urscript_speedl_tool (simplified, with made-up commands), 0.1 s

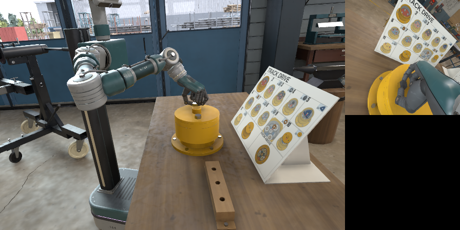R 76 318 800, 0 100 0, 96 0 -29, 8, tips 18 30 107, 18 62 108, 6 45 63, -10 43 56, -22 42 51. Base. Camera 453, -2 40 92, 100 6 0

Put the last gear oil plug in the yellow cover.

speedl(in_tool([-0.005, -0.006, 0.002, -0.01, 0.01, 1.81]), a=5)
rq_move(255)
set_thumb([0.000, 0.000, 0.000])
set_index([0.000, 0.000, 0.000])
set_middle([0.000, 0.000, 0.000])
set_ring([0.000, 0.000, 0.000])
set_little([0.000, 0.000, 0.000])
set_base([0.000, 0.000, 0.00])
